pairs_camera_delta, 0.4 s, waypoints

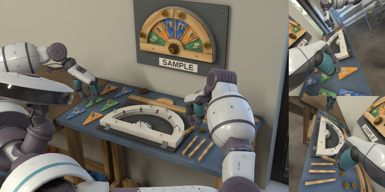R 199 108 1493, 6 88 47, -53 -37 76, 0, tips 21 44 153, 24 70 155, 9 56 80. L -242 19 1703, 14 88 45, -94 -2 34, 4, tips 21 -41 153, 24 -76 155, 9 -54 93. Camera 1755, -5 -88 -48

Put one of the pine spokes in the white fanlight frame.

R: position x=-116 y=-45 z=+108 rotation rx=-2.2 ry=+10.1 rz=+3.1 thumb thumb_x=+1 thumb_y=+7 thumb_z=-2 index index_x=+1 index_y=-7 index_z=-2 middle middle_x=+0 middle_y=+0 middle_z=+0 | L: position x=+0 y=+0 z=+0 rotation rx=+0.0 ry=+0.0 rz=-0.1 thumb thumb_x=+0 thumb_y=+0 thumb_z=+0 index index_x=+0 index_y=+0 index_z=+0 middle middle_x=+0 middle_y=+0 middle_z=+0
